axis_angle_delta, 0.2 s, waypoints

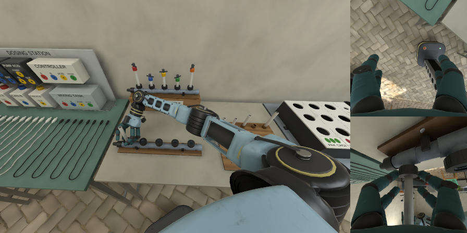R 515 21 884, -36 66 -66, -88 -48 0, 38, tips 19 -27 131, 19 27 131, -19 27 131, -19 -27 131. L 328 377 1068, 0 0 -100, 0 -100 0, 112, tips 19 66 131, 19 -66 131, -19 -66 131, -19 66 131. Base. Head -29 47. Camera 123 -37 1388, 59 -34 -73, -49 -87 0

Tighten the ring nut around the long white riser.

right position: 0.0 0.0 -0.3; rotation: -0.72 -0.61 -0.32 0.2; gripper: 1.4; thumb: 0.0 2.9 -1.1; index: 0.0 -4.2 -2.0; middle: 0.0 -4.2 -2.1; ring: 0.0 4.2 -2.1
left position: 0.0 -0.1 0.0; rotation: 0.72 -0.67 0.16 0.1
head: 0.8 0.0
